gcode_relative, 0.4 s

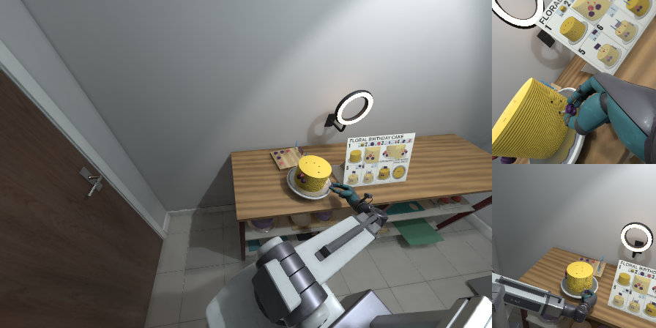R 275 -537 943, 90 40 -19, 35 -91 -24, 20, tips 15 29 122, 24 62 122, 6 64 123, -8 29 64, -17 31 57. Base. Camera 23 131 1655, 62 -33 -71, -47 -88 0

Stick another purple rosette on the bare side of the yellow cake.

G91 G1 X-7.1 Y-2.1 Z0.5 A0.0 B0.0 C0.0 S5.5
M100 (thumb) -0.9 -3.0 2.0
M100 (index) 0.4 2.5 0.9
M100 (middle) 0.1 1.8 0.7
